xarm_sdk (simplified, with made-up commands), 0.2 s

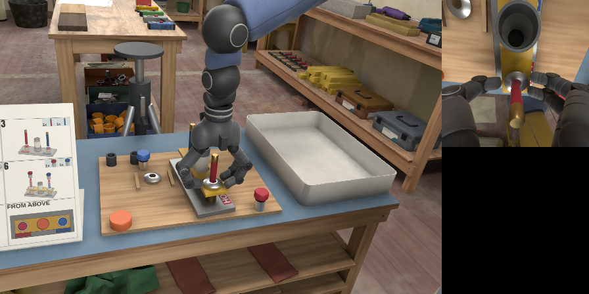R 668 1 72, 0 -1 -100, -32 -95 2, 48, tips 0 -36 159, 15 34 160, -15 34 161. Camera 131 467 582, 65 -58 -50, -62 -78 9
arm.set_servo_cartesian([668.1, 1.0, 71.9, 179.1, 0.0, -18.6])
arm.set_gripper_position(267)
arm.move_thumb(0.0, -36.1, 158.9)
arm.move_index(15.2, 34.3, 160.5)
arm.move_middle(-15.2, 34.1, 160.6)

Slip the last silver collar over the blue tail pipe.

arm.set_servo_cartesian([668.5, 1.1, 84.3, 179.1, 0.0, -18.6])
arm.move_thumb(0.0, -35.8, 158.3)
arm.move_index(15.2, 34.6, 160.4)
arm.move_middle(-15.2, 34.5, 160.5)
